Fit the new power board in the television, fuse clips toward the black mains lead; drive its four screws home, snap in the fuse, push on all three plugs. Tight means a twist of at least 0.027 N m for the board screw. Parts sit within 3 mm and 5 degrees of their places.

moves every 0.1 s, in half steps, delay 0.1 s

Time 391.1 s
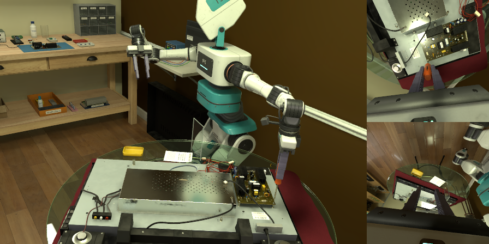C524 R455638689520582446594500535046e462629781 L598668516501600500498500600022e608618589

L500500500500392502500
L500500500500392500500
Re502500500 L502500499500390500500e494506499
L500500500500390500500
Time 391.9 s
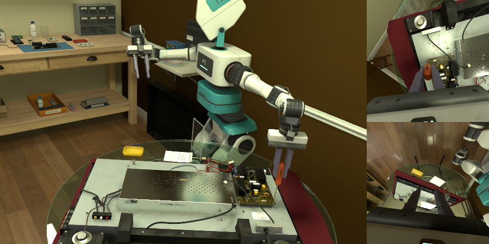C524 R455638689520582446594500535046e462629781 L598668516500600500401500489022e607618589

L500500500500392500500
L500500500500390500500
L500500500500390500500
L500500500500392500500
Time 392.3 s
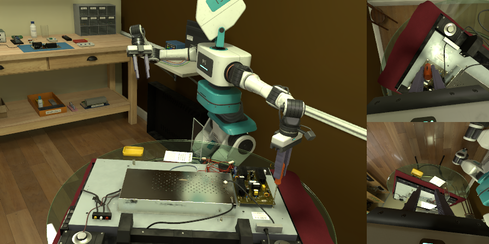C524 R455638689520582446594500535046e462629781 L598668516500600500442500419022e608618589

L500500500500392500500
L500500500500392500500
L500500500500392500500
L500498500500392500500
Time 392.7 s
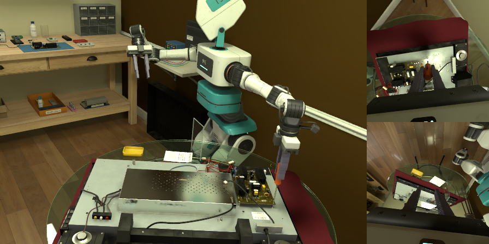C524 R455638689520582446594500535046e462629781 L598668516500600500520500402022e608618589

L500498502500390500500
L501500502500394500500
L502508500500430500500
L500514500
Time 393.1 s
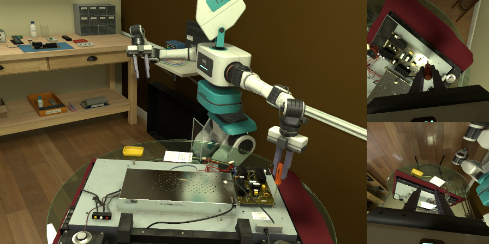C524 R455638689520582446594500535046e462629781 L598669516500600500579500439022e608618589

L500512500500532500500
L500510500502580500500
L500508498502604500500
L500508498502610500500
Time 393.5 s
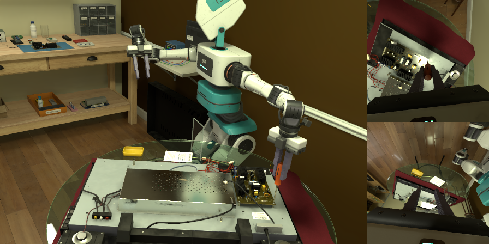C524 R455638689520582446594500535046e462629781 L598669516501600500543499410022e608618589

L500510498502610500500
L500510498502612500500
L500508498502612500500e504502501
L500508498500610500500
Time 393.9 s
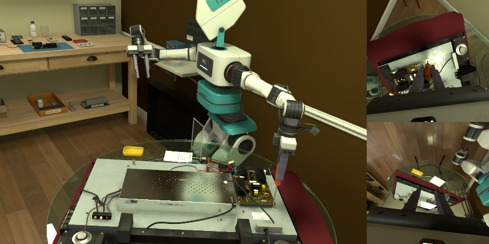C524 R455638689520582446594500535046e462629781 L598669516501600500462500408022e608618589

L500508498502610500500e504504501
L500508498502612500500
L500508498502612500500
L500510498501612502500
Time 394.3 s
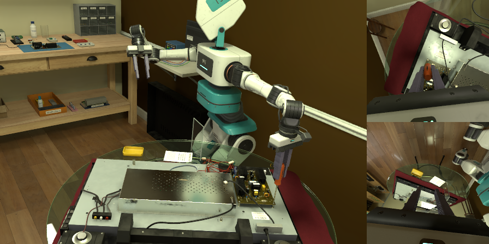C524 R455638689520582446594500535046e462629781 L598669516501600500406501466022e608618589

L500510498501610502500
L500508498500610500500
L499508498500612500500
L500508498502612500500
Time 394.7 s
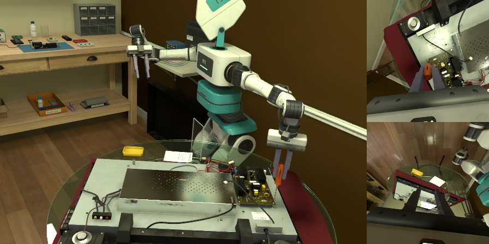C524 R455638689520582446594500535046e462629781 L598669516501600500412501547022e609617589

L500508498501610502500
L500508498501610502500
L498508500502612500500
L498510500502612500500
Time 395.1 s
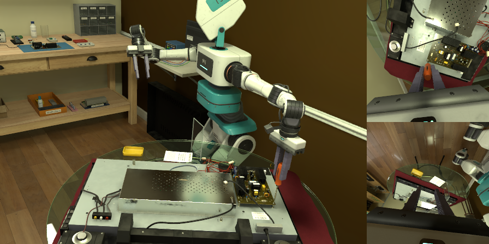C524 R455638689520582446594500535046e462629781 L598669516501600500475501597022e609617589

L498510500502612500500
L500508500501610502500
L500508498502610500500
L499508498502612500500
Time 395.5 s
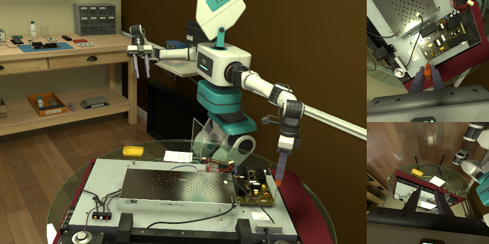C524 R455638689520582446594500535046e462629781 L599669516500600499554501584022e609617590

L498510500502612500500
L498510500502608500500
L498508500502574500500
L498508500502530500500
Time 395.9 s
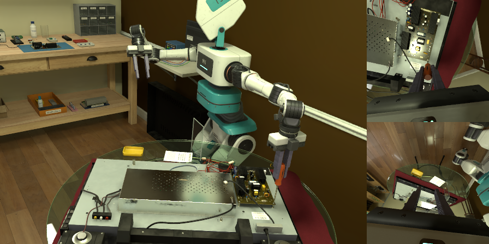C524 R455638689520582446594500535046e462629781 L598669516500600499596500528022e610616590

L500510500502508500500
hold
L500508500
L498502500
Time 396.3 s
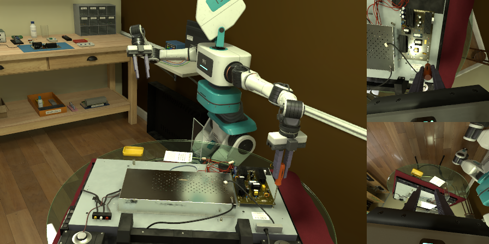C524 R455638689520582446594500535046e462629781 L598669516500600499597500525022e610616590

L498494500502498500500
L500492500502464500500
L500494500500420500500
L500498500498398500500
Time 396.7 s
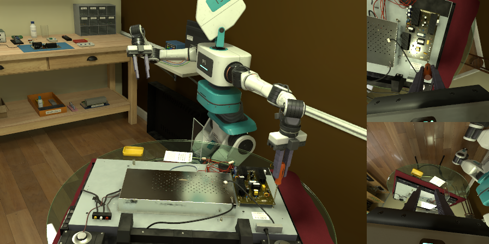C524 R455638689520582446594500535046e462629781 L598668516500600500585500553022e608616589

L500500500500392500500
L500500500500392500500
L498500500500392500500
L500500498498392500500
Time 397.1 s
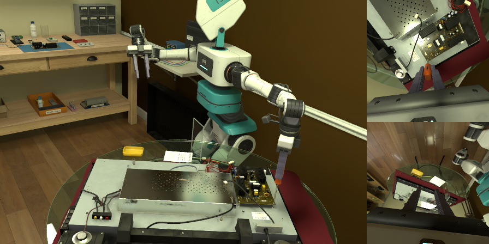C524 R455638689520582446594500535046e462629781 L598668516500600500519500598022e608616589

L500500500500392500500
L500500500500392500500
L500500500498390500500
L500498500498390500500
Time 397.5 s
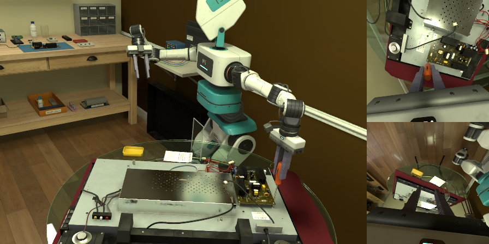C524 R455638689520582446594500535046e462629781 L598668516501600500440501580022e609616589

L500498500500392502500
L500500500500392502500
L500500500500392500500e499508498
L500500500500392500500
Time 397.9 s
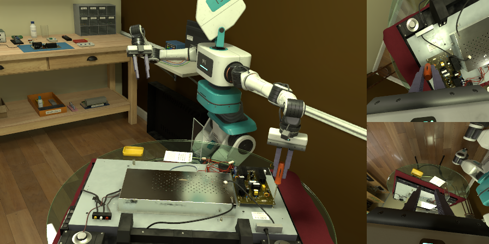C524 R455638689520582446594500535046e462629781 L598668516500600500400500510022e609616589

L498500500500392500500
L502500499500390498500
L500500500500390500500
L500500500500392500500
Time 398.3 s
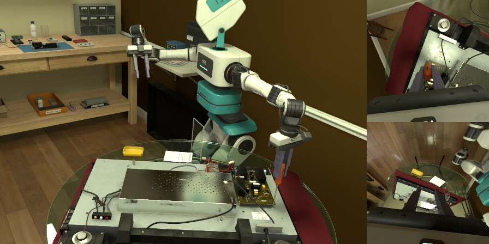C524 R455638689520582446594500535046e462629781 L598668516500600500426500433022e608617589

L502500500500392500500
L500500500500392500500
L500500500500392500500
L500500502500390500500
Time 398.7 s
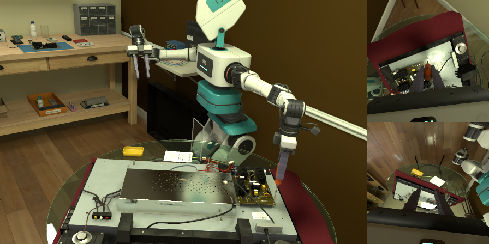C524 R455638689520582446594500535046e462629781 L598668516500600500499500400022e608617589

L500498502500390500500
L502498500500392500500
L500500500500396500500
L500508500500428500500
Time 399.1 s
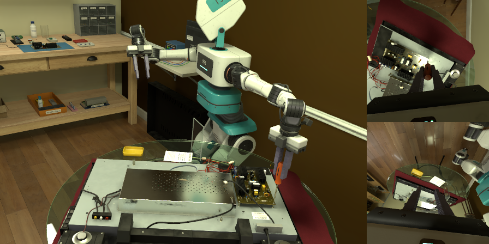C524 R455638689520582446594500535046e462629781 L598668516500600500573500432022e608616589

L500516500500474500500
L500512502500532500500
L500508500500582500500
L500508498502606500500e497506497
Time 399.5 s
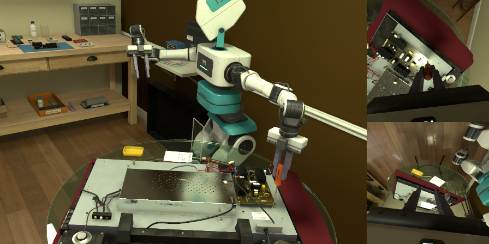C524 R455638689520582446594500535046e462629781 L598669516500600499560499420022e610616590

L499508498502610499500e495510495
L498508500502610499500
L498508500502612500500
L500508500502612500500
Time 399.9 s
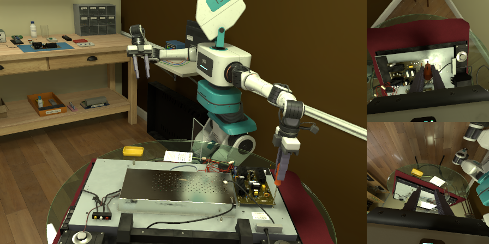C524 R455638689520582446594500535046e462629781 L598669516500600500482500402022e609617589

L500508500500612500500
L500508498500612500500
L499508498502610500500
L499508498502610499500
